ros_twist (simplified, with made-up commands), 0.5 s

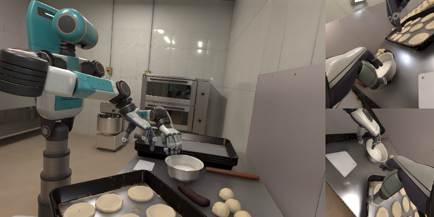R 474 -56 142, -3 -11 -99, 90 42 -7, 93, tips 15 -7 122, 23 101 120, 6 102 123, -9 32 78, -18 32 71. L 564 95 84, 29 -26 -92, -69 60 -39, 34, tips 15 -23 122, 21 -71 123, 4 -73 123, -12 -72 120, -28 -69 108. Camera 794 -738 399, -32 94 -14, 94 33 9

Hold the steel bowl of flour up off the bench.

right_twist: {linear: {x: 0.000, y: 0.000, z: 0.000}, angular: {x: 0.00, y: 0.00, z: 0.00}}
right_gripper: {position: 0.093}
right_thumb: {thumb_x: 0.000, thumb_y: 0.000, thumb_z: 0.000}
right_index: {index_x: 0.000, index_y: 0.000, index_z: 0.000}
right_middle: {middle_x: 0.000, middle_y: 0.000, middle_z: 0.000}
right_ring: {ring_x: 0.000, ring_y: 0.000, ring_z: 0.000}
right_little: {little_x: 0.000, little_y: 0.000, little_z: 0.000}
left_twist: {linear: {x: 0.014, y: -0.013, z: -0.089}, angular: {x: 0.00, y: 0.00, z: 0.00}}
left_gripper: {position: 0.016}
left_thumb: {thumb_x: 0.000, thumb_y: -0.012, thumb_z: 0.000}
left_index: {index_x: 0.000, index_y: 0.018, index_z: -0.002}
left_middle: {middle_x: 0.000, middle_y: 0.015, middle_z: 0.000}
left_ring: {ring_x: 0.000, ring_y: 0.019, ring_z: 0.000}
left_little: {little_x: 0.000, little_y: 0.006, little_z: 0.000}
